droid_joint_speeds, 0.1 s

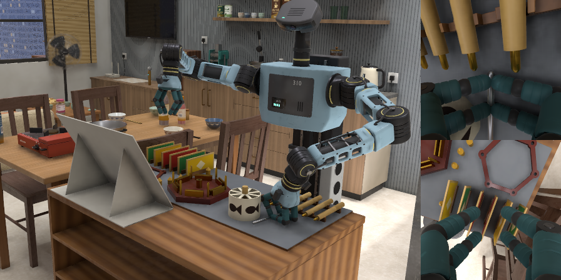R joints 124 86 -103 119 100 -97 104, 405 -354 239, 16 6 -99, 34 -94 0, 24, tips 19 -20 131, 19 20 131, -19 20 131, -19 -20 131. L joints 74 55 -93 88 107 -65 -75, 483 212 4, -8 -42 -90, 15 89 -43, 0, tips 19 8 108, 19 -7 108, -19 -7 109, -19 8 108. Torso joints 695. Base. Camera 1582 962 590, -71 -66 -25, -68 73 2

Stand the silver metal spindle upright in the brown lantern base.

[0.00, 0.00, 0.00, 0.00, 0.00, 0.00, 0.00, 0.78, 0.000, 0.000, 0.000, 0.000, 0.000, 0.000, 0.000, 0.000, 0.000, 0.000, 0.000, 0.000, 0.00, 0.00, 0.00, 0.00, 0.00, 0.00, 0.00, 1.00, 0.000, 0.000, 0.000, 0.000, 0.010, 0.000, 0.000, 0.010, 0.000, 0.000, -0.010, -0.010, 0.000, 0.000, 0.000, 0.00]
